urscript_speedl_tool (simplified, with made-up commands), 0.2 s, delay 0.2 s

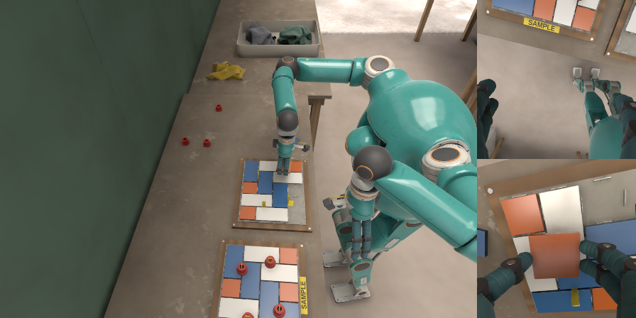R 128 909 835, 1 100 9, -22 9 -97, 50, tips 0 -35 145, 12 32 146, -12 33 146. L 240 710 432, 0 100 0, -9 0 100, 126, tips 0 75 145, 12 -74 147, -12 -74 147. Base. Camera 995, -4 72 69, 100 5 0

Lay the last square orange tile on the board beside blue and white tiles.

right: speedl(in_tool([0.081, 0.119, 0.054, 0.05, -0.06, -0.22]), a=5)
right: rq_move(184)
right: set_thumb([0.000, 0.000, 0.000])
right: set_index([0.000, 0.000, 0.000])
right: set_middle([0.000, 0.000, 0.000])
left: speedl(in_tool([0.000, 0.000, 0.000, 0.00, 0.00, 0.00]), a=5)
left: rq_move(0)
left: set_thumb([0.000, 0.000, 0.000])
left: set_index([0.000, 0.000, 0.000])
left: set_middle([0.000, 0.000, 0.000])
set_base([0.000, 0.000, 0.00])
